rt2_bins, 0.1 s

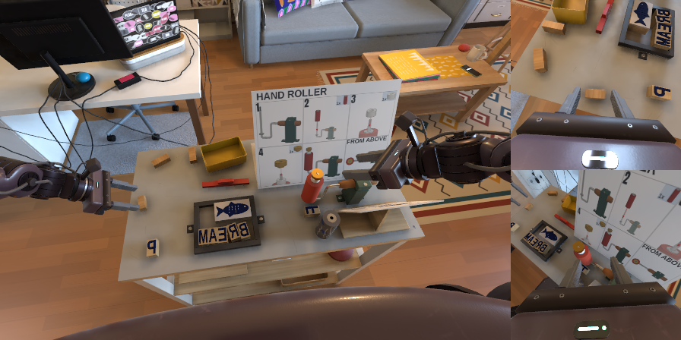R 421 -290 215, 51 44 -74, 64 -77 -1, 54. L 505 294 53, 13 -61 -78, -98 -20 0, 57. Base. Head -8 56. Camera 125 -10 693, 55 -8 -83, -14 -99 0

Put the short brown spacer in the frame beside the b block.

0 128 128 128 128 128 128 129 128 126 123 128 128 129 124 128 128 128 128 128
